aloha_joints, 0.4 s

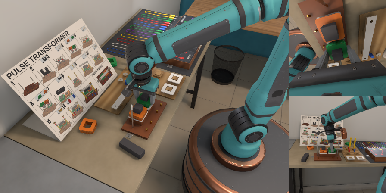R joints -2 -8 122 -9 71 125, 528 -16 61, -9 -15 -98, 87 -49 -1, 55. Camera 575 638 726, -5 -71 -70, -100 8 0
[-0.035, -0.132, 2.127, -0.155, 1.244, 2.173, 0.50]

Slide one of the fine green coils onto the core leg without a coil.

[-0.036, -0.128, 2.138, -0.156, 1.228, 2.177, 0.41]
